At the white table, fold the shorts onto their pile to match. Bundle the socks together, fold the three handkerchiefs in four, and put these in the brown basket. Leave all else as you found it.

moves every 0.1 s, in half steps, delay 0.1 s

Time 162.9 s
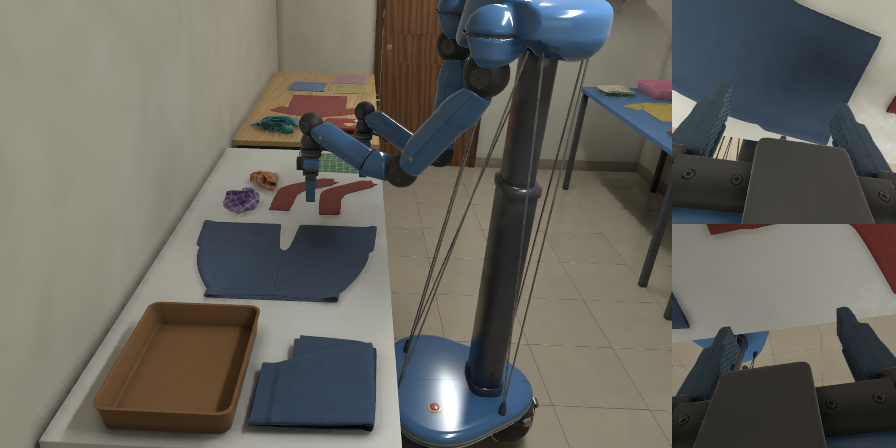C527 R531698756500600500500500600094e594662714 L485684670500600500501500600094e552646631

hold
L501498489500496500500
L500496470501490502500
L500494458501484504500
L500494451503482503500
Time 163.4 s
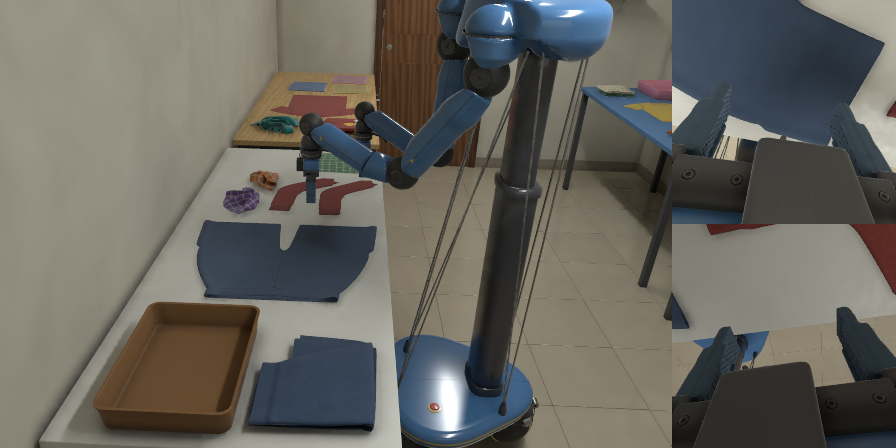C527 R530698756500600500500500600094e594662714 L485684666499600500496500600094e552647629

L501494449503482501500
L501494447501482502500
L500494443501480504500
L498494439501478504500
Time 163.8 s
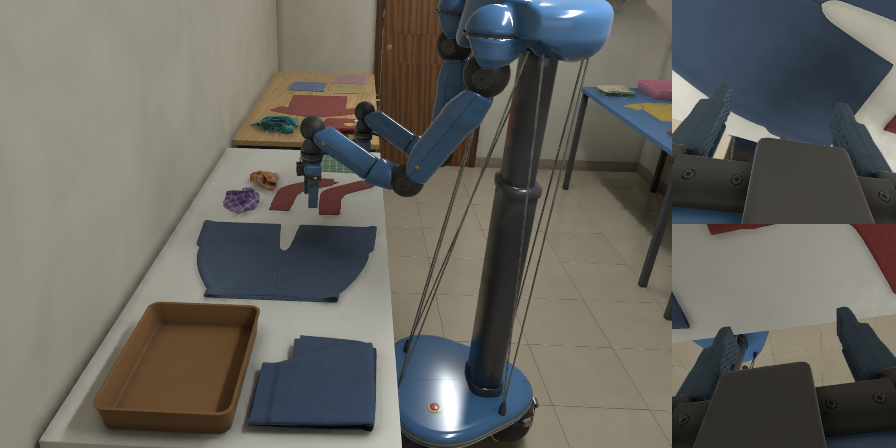C527 R530698756500600500500500600094e594662714 L485682654497600502482498598094e555650623

L499494435501476504500
L499496441502478506500
L499498466501488504500
hold
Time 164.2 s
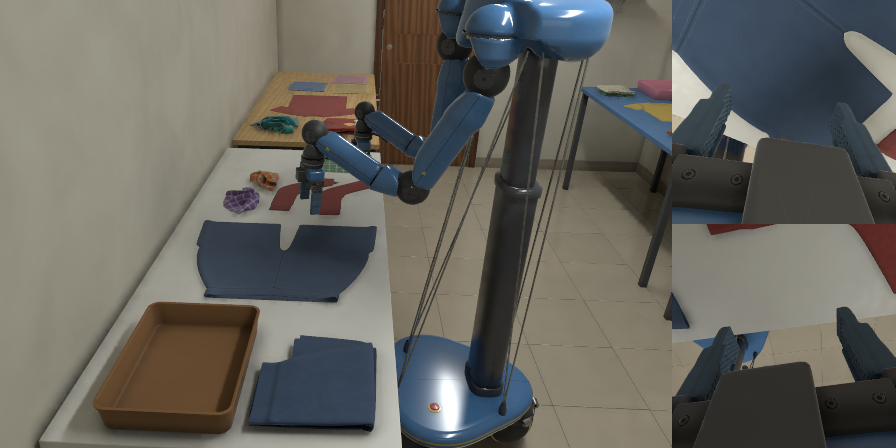C527 R530698756500600500500500600094e594662714 L485681642493600503466495594094e559653617

hold
hold
hold
L492498475501492504500
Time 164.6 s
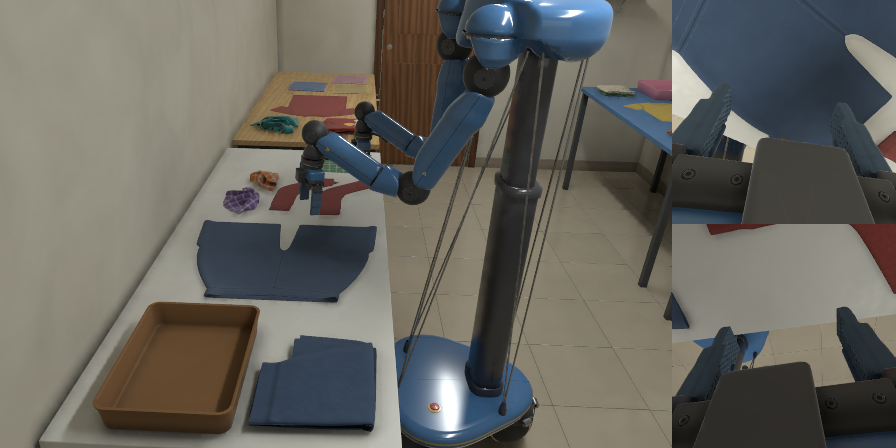C527 R530698756500600500500500600094e594662714 L485681641493600502466495594094e559653617

L484496448501484508500
L482496436501480508500
L480494435501478508500
L479494431499476511500
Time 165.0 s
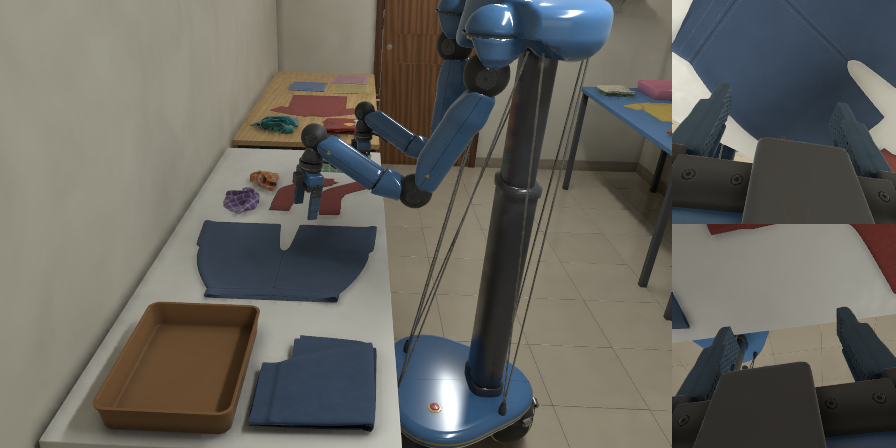C527 R530698756500600500500500600094e594662714 L481680631488599502455492589094e560654614

L477494426500474513500
L479494420500474513500
L484492417500472513500
L493490412503468509500
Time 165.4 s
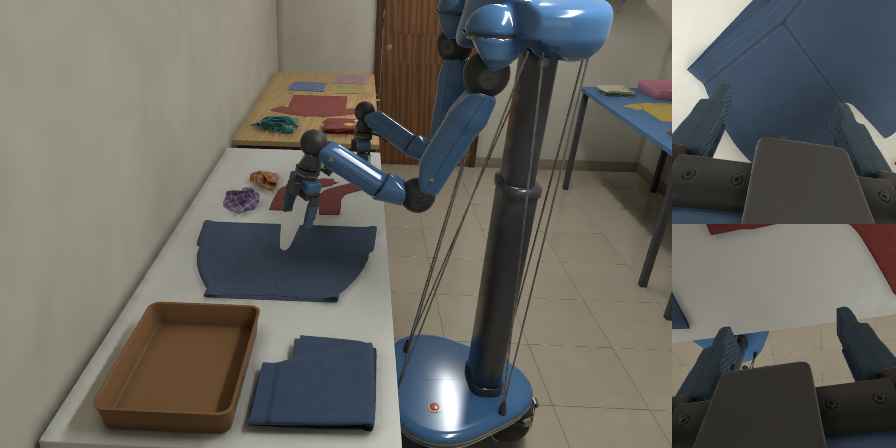C527 R530698756500600500500500600094e594662714 L476679614479598499439487578094e561655608

L502488408506468504500
L509486410507468502500
L514486411505466502500
L517488414505468502500
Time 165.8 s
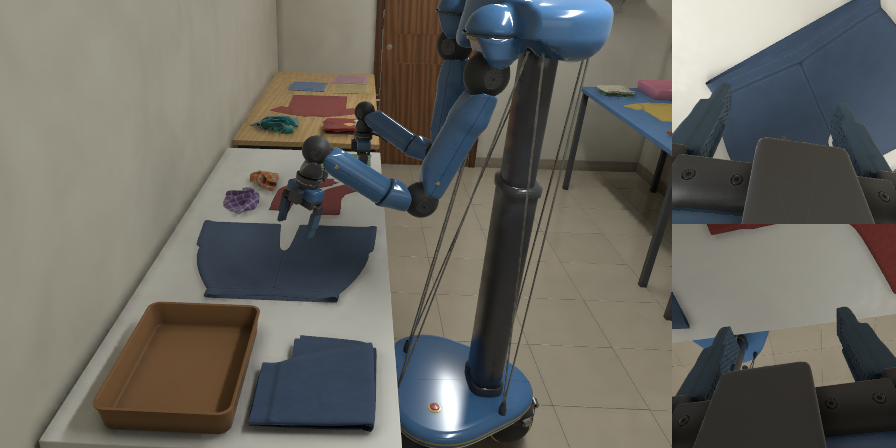C527 R530698756500600500500500600094e594662714 L477676594475597498422481560094e562656602

L518486416507470502500
L515486421505470502500
L513488426505472502500
L513490432505474502500
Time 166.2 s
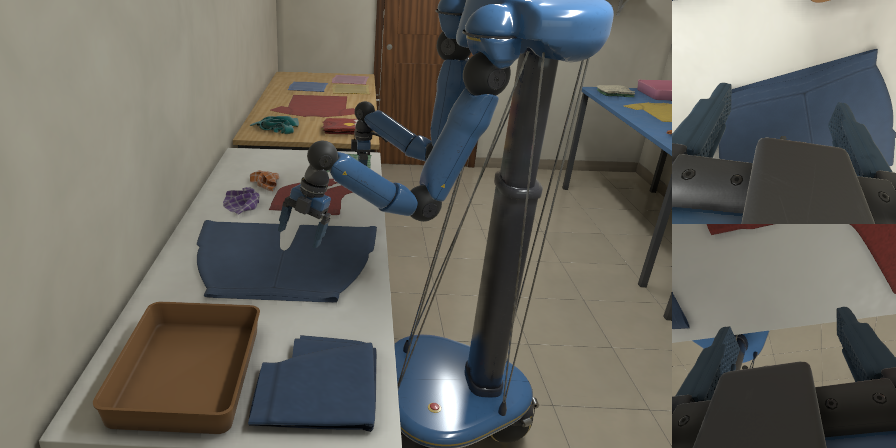C527 R530698756500600500500500600094e594662714 L481674575474596496411477539094e563656596

L512490437505476502500
L512490441504478501500
L512492447503482501500
L506494468501490502500
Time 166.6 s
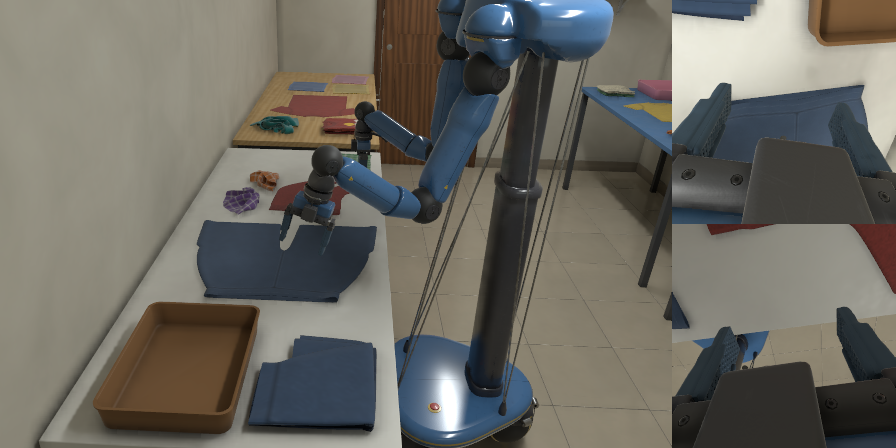C527 R530698756500600500500500600094e594662714 L483672562473596496406475522094e563655591

L502498489500496500500
L500500500
hold
hold
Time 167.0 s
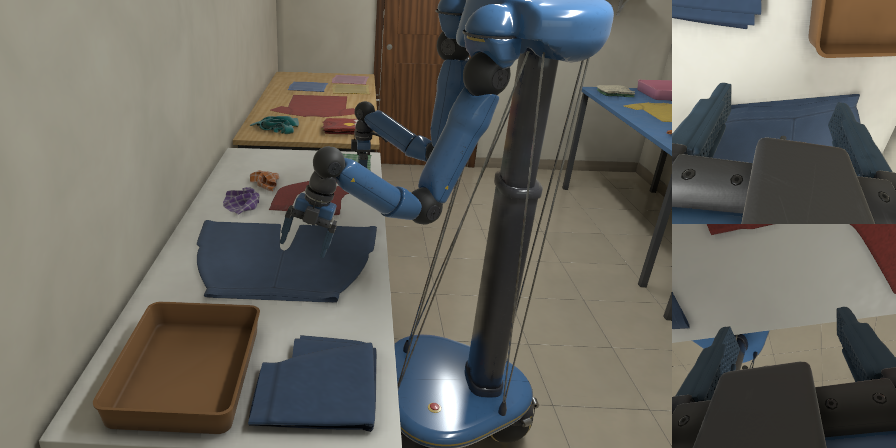C527 R530698756500600500500500600094e594662714 L484671559473596495405475519094e563655590

hold
R502502489500508500500 L504508507
R504506480500518500496 L507516514501498497496
R503508478500522500500 L510520516
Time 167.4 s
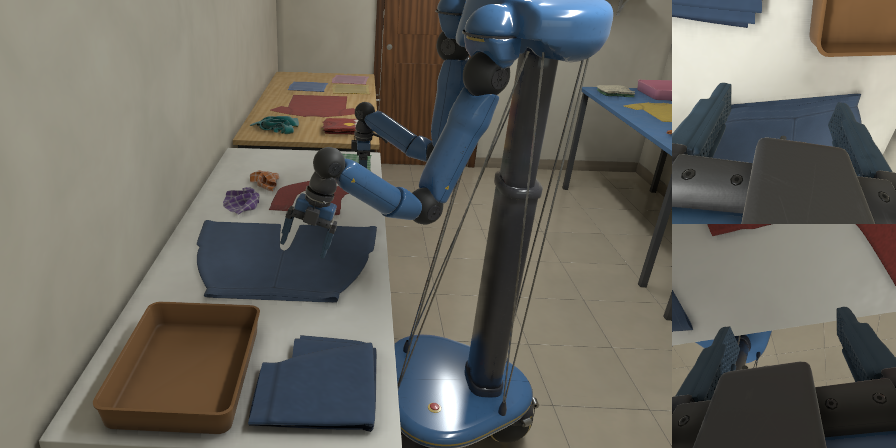C527 R531698755500600500505500600094e595662714 L484673560474596495405475518094e563655590

R503510478500522500494 L510520516501498496494
R504510475500522500500 L508522518501498496500
R504510473500522500497 L508524518501498496497
R503510472500524500500 L510524518501498497500
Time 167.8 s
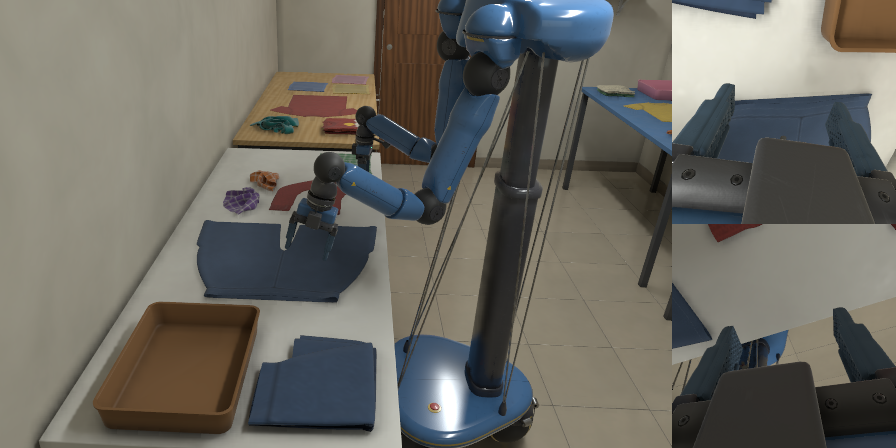C527 R531700749500600501522499598085e598662712 L486677564477597495404478517085e566656592

R503510472500526500500 L511524520501498497500
R503512472498526501500 L511526520501498496500
R504512469498528501494 L512526521502498495494
R504512467500530500500 L510528524502498495500
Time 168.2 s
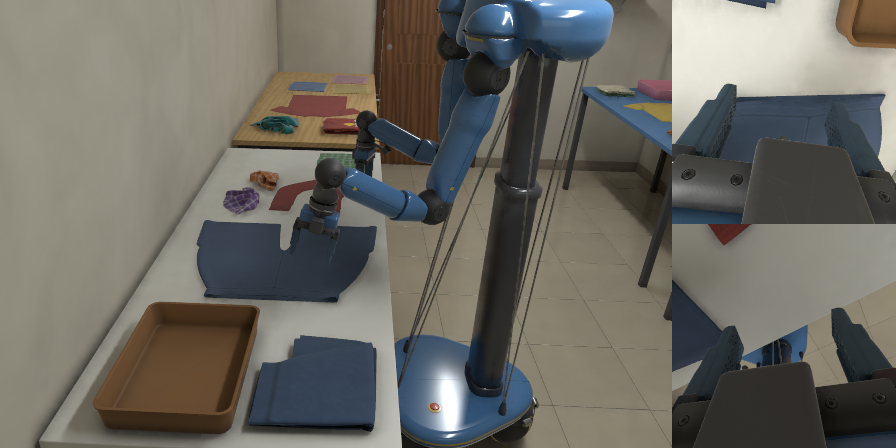C527 R532703743500600500541500591079e602662710 L488683568480598496403481515079e569658595

R504512467500530500497 L510530524501498496497
R505514465500530500500 L512532523501498496500
R505514465500532500497 L515532525502496495497
R505514465500534500500 L513530525502496495500
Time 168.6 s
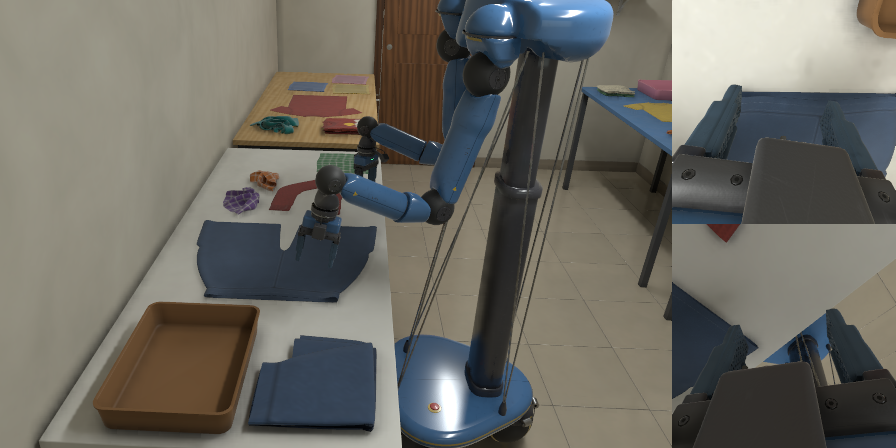C527 R533706735500600501561499579073e606662709 L491690573483599497402484513073e572659597

R506516462498534501497 L513532525500498494497
R504514463499534503500 L513534525500498494500
R504514463500534500497 L513532525502498495497
R504514463500532500500 L513532525502498495500
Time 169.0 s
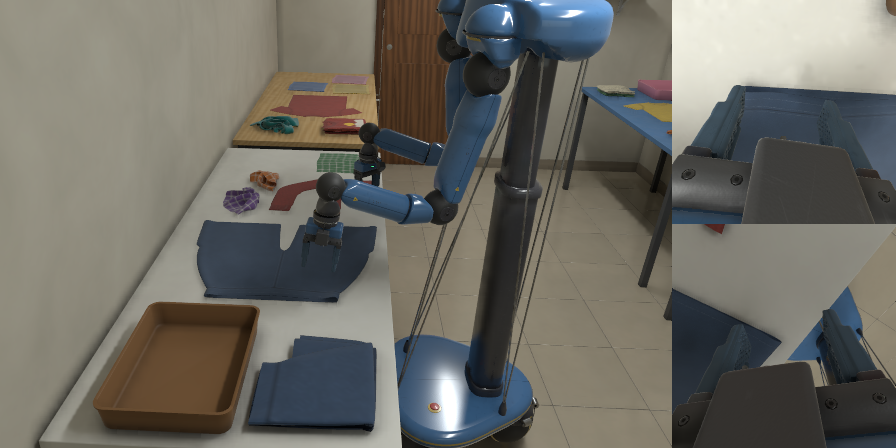C527 R534709727500600500580500560067e611661709 L494697579488599497401488511067e575660599

R505514465500532500496 L513532525502496495497
R505514466498532501500 L513530525502496495500
R504514467498532501500 L513528525501498496497
R504512467500530500500 L512528523501498496500
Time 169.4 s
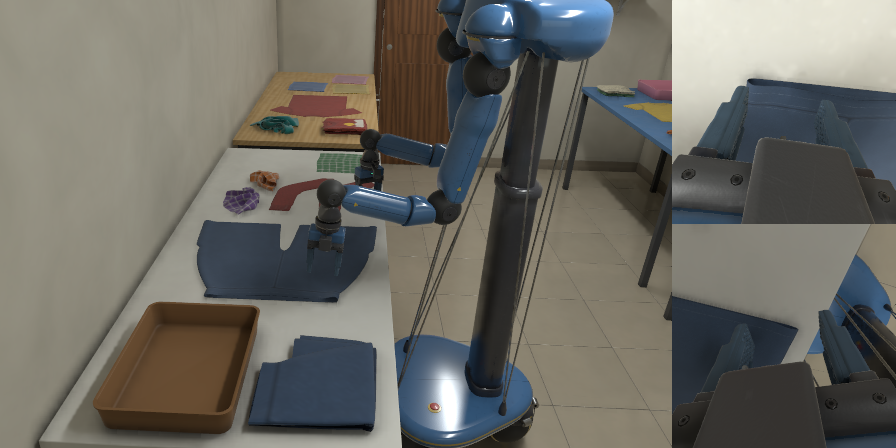C527 R535713719500600500592500539063e614661710 L497704585492600498401492508061e578660601

R504512467500528500495 L510528522501498496497
R502512470498526501500 L509526520501498496500
R503510472498526501500 L511526520502498495500
R504510473500526500500 L508524518
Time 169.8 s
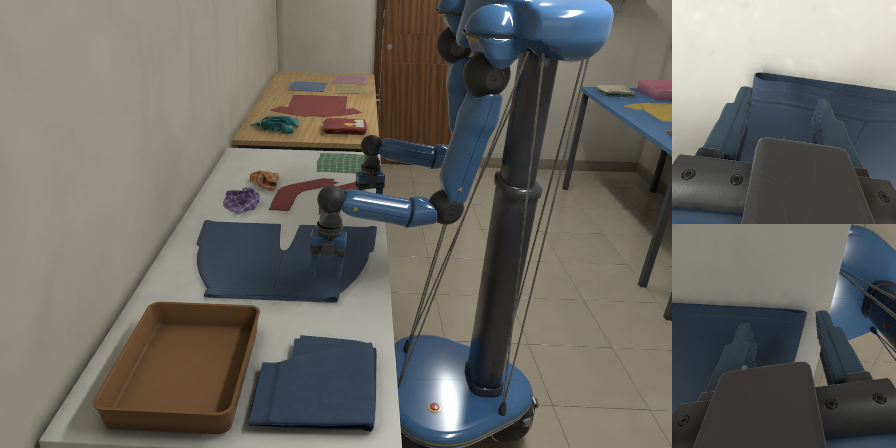C527 R535715712500600500598500518058e615661712 L499711589496600498400496507058e580661602

R504510473500524500496 L508522518501498497496
R504510475500522500500 L510520518501498496500
R502508476500520500500 L510520516501498496500
R502508476500520500500 L508520516501498497500
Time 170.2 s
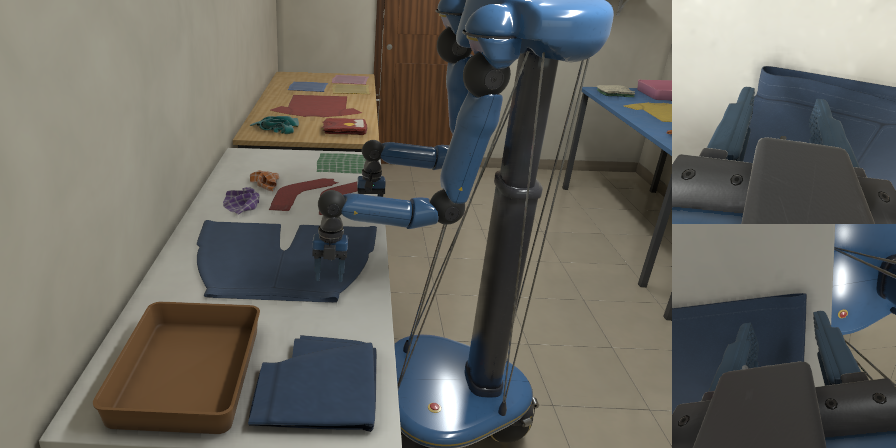C527 R536718706500600500600500500054e616660714 L501716593499600499400499505054e581661603

R501508478498520501500 L507518514501498497500
R502504489498512501500 L505512509
R503502497500504500497 L501504504500500500497
R500500500500500500497 L500498500500500500497
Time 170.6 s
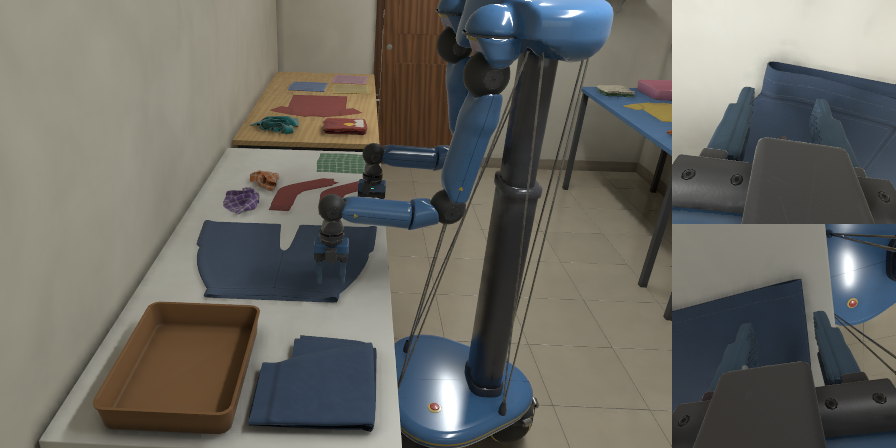C527 R537719703500600500599500489054e615660715 L502719596500600500400500504054e582661603

R500500500500500500497 L500498500
hold
hold
hold
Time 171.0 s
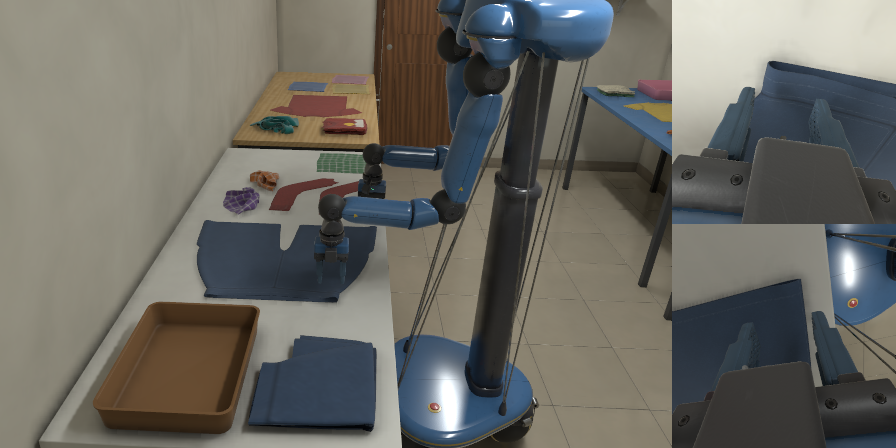C527 R537719703500600500599500488051e615660715 L502719596500600500400500504051e582661603

hold
hold
R500508500 L500508500
R500516500 L500518500
R499522498 L501524502
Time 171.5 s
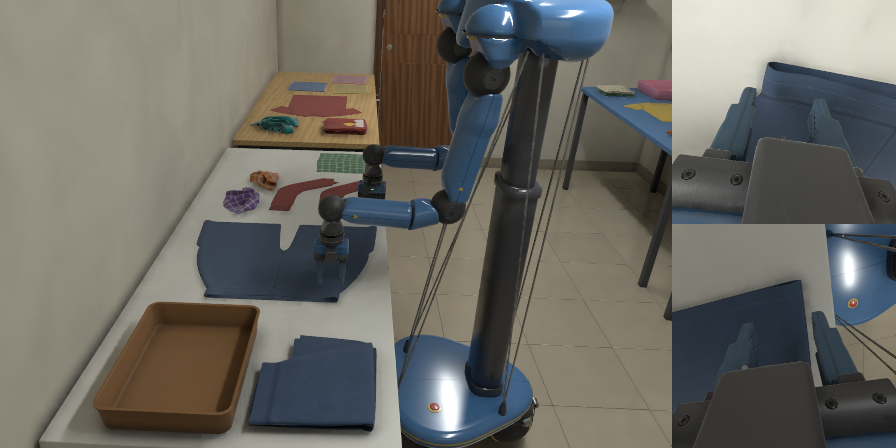C527 R537720703500600500599500488051e615660715 L502720596500600500400500504051e582661603

R497528499 L501528502
R497532499 L499532503
R499534498 L499532504
R499532498 L501532504
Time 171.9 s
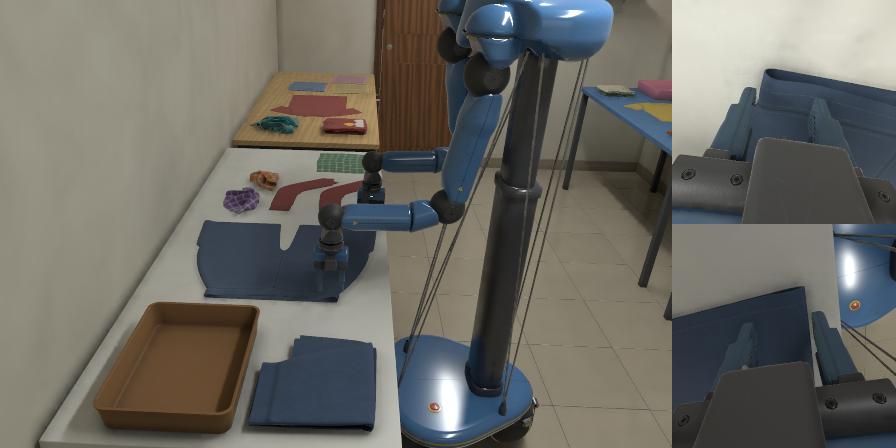C527 R536727702500600500599500488051e615661715 L502727597501600500400501504051e581661603

R500528500 L501530502
R498524501 L499524503
R500520500 L501518502
R500510500 L500510500
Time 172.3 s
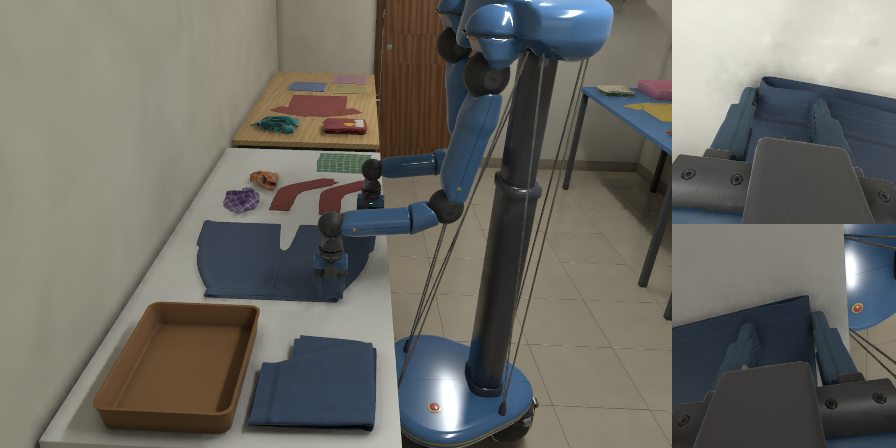C527 R536733702500600500599500488051e614661715 L502733597500600500400501504051e580661603

hold
hold
R500504500499500498495 L500504500500500500495
hold
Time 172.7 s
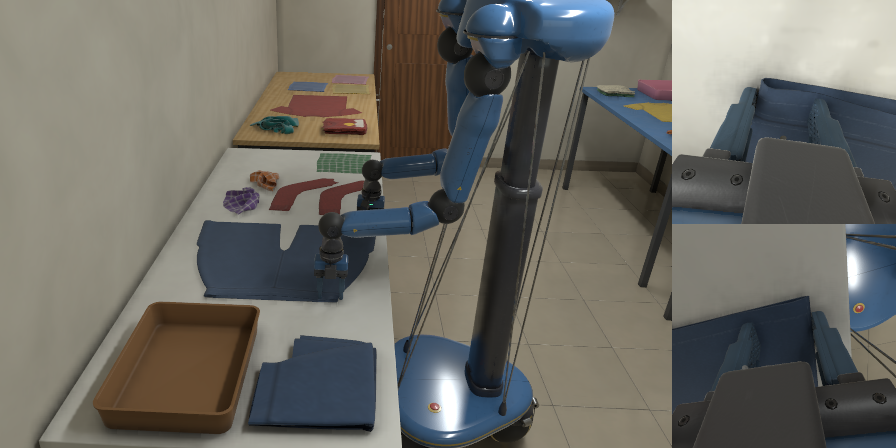C527 R536733702499600500599501488051e614661715 L502733597500600500400500504051e580661603

R502504499
hold
R502504499499498498494 L502504499501500497494
hold
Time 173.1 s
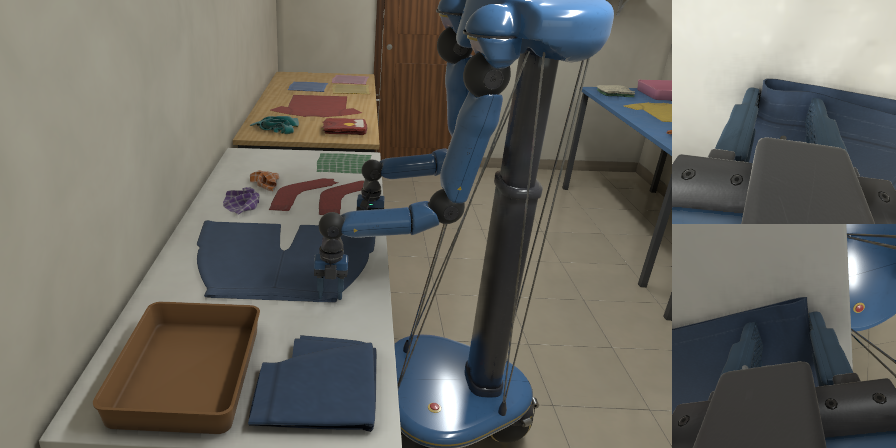C527 R536733702499600500599501489041e614661715 L502733597499600500400499504041e581661603

L502504499499500498500
hold
hold
R503504501499500498494 L502504499499500498494
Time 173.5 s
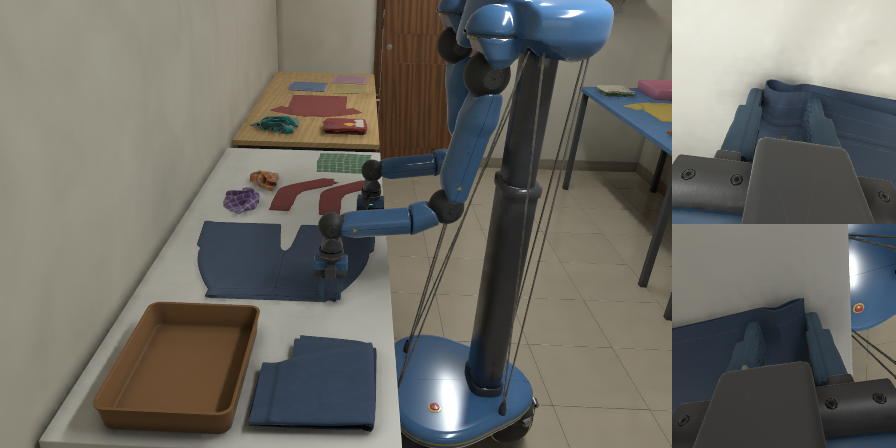C527 R536733702499600500599501489041e614661715 L502733597499600500400499504040e580661603

hold
hold
R504504501501500497494 L502504499499500498494
hold
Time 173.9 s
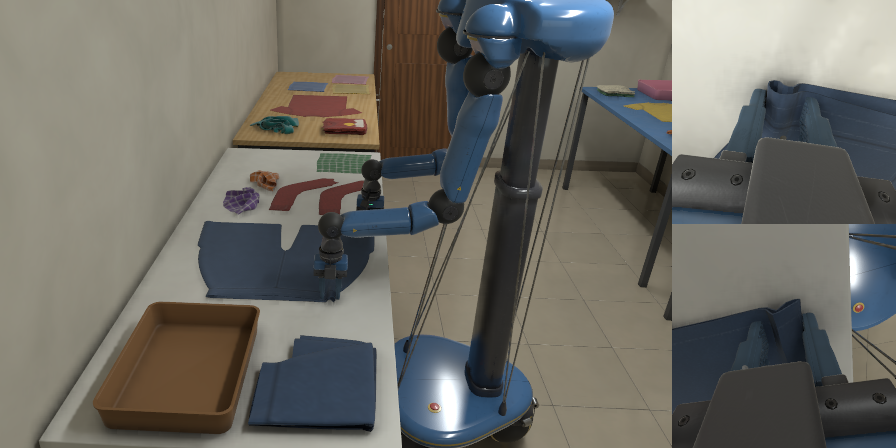C527 R536733702499600500599501489030e614661715 L502733597500600500400500504030e580661603

hold
R504504499499500498494 L504504499501500497494
hold
R503504501
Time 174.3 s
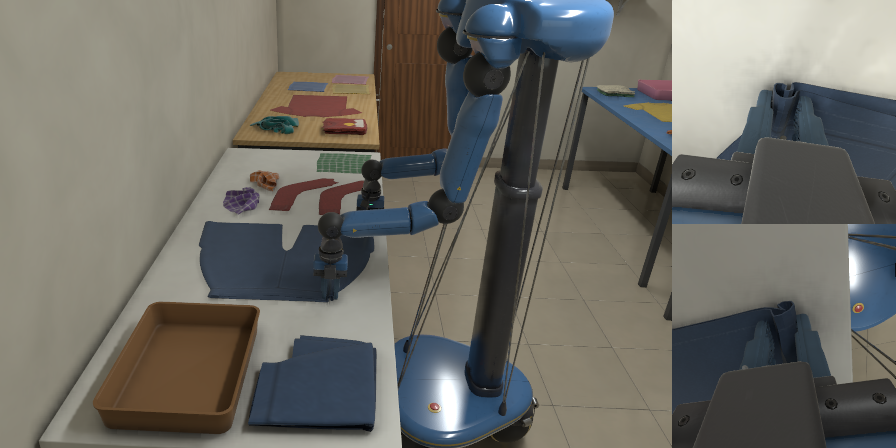C527 R536733702499600500599501489024e614661715 L502733597500600500400500504024e580661603

hold
hold
R503504501502502499494 L502504499500500500493
hold
R504504501499500498500
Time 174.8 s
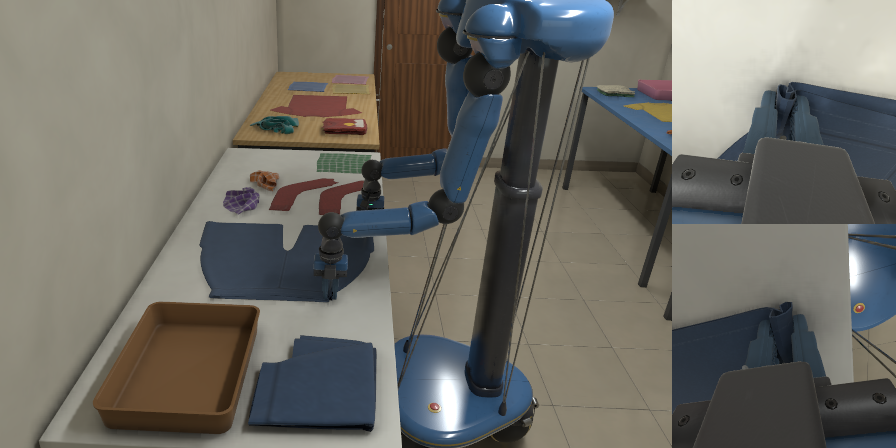C527 R536733702499600500599501488018e614661715 L502733597499600500400499504017e580661603

L502504499499500498500
hold
hold
R503504501501500497493 L504504499499500498494
hold
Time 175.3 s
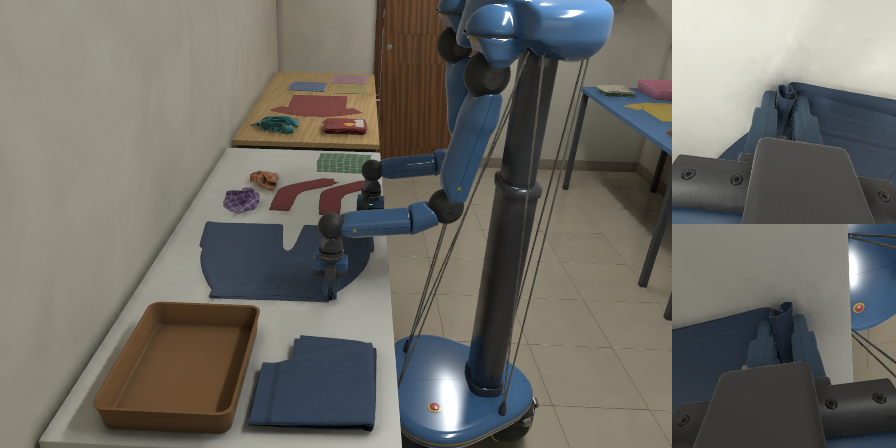C527 R536733702499600500599501489018e614661715 L502733597500600500400500504017e580661603

L503504501
R504504501500500500504
L502504499
R502504499499500498508
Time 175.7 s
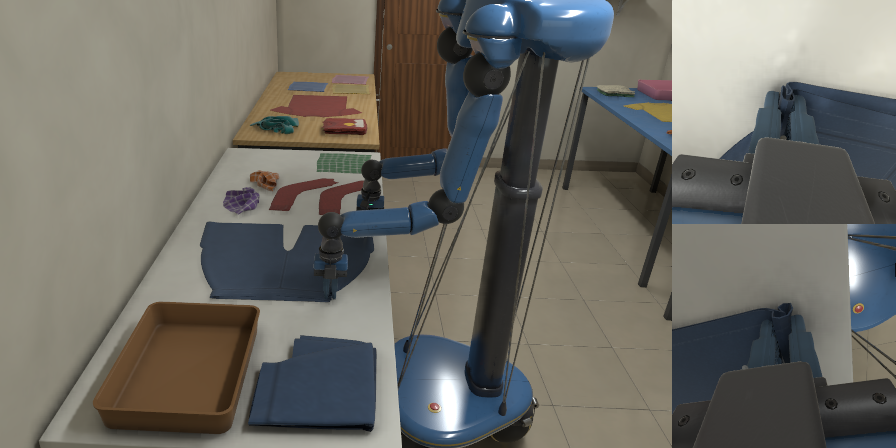C527 R536733702499600500599501489014e614661715 L502733597500600500400500504012e580661603

hold
R502504499499500498492 L502504499500500500496
hold
R503504501500500500495
